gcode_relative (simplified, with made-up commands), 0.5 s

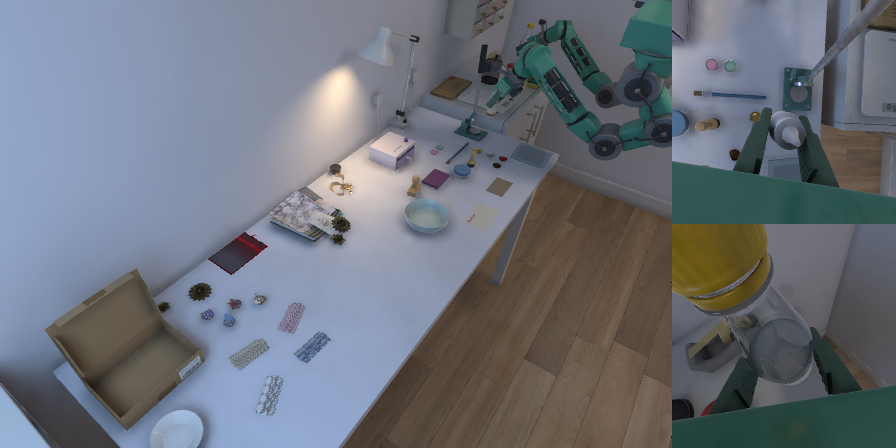R 593 -511 125, 72 -33 -61, -42 -91 0, 57. L 428 251 175, 45 -7 -89, -17 -99 -1, 31. Base. Camera -98 1871 993, 46 -59 -67, -78 -62 1

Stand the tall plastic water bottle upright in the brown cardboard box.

T1 G91 G1 X-14.7 Y17.0 Z82.9 A0.2 B0.2 C2.0 S53.1
T2 G91 G1 X0.0 Y0.0 Z0.0 A0.0 B0.0 C0.0 S26.3
